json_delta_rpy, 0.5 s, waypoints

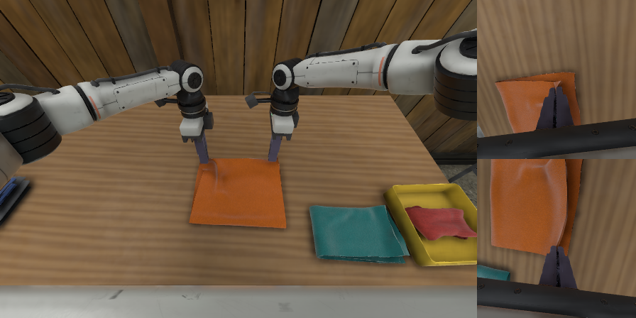R 525 -107 829, -17 3 -98, 98 -5 -17, 3. L 517 108 828, -17 -4 -98, 98 -5 -17, 2. Base. Head 0 55. Camera 143 0 1351, 58 0 -81, 0 -100 0

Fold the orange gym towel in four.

{"right": {"position": {"x": 9.6, "y": -0.3, "z": -20.9}, "rotation": {"roll": 0.0, "pitch": 1.2, "yaw": 0.0}}, "left": {"position": {"x": 8.8, "y": -0.1, "z": -20.9}, "rotation": {"roll": 0.0, "pitch": 1.4, "yaw": 0.0}}, "base": {"forward": -0.1, "left": 0.0, "turn_left": 0.0}}
